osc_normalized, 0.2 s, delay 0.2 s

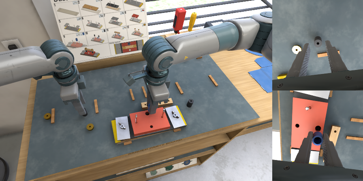R 464 -18 97, 0 0 -100, 100 -4 0, 24. L 550 239 78, 0 0 -100, 100 -4 0, 39. Base. Camera 161 124 632, 59 -16 -79, -26 -96 0

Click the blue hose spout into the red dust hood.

[0.001, 0.029, -0.019, 0.000, 0.000, 0.000, 0.79, 0.000, 0.000, 0.000, 0.000, 0.000, 0.000, 0.38, 0.000, 0.000, 0.000]
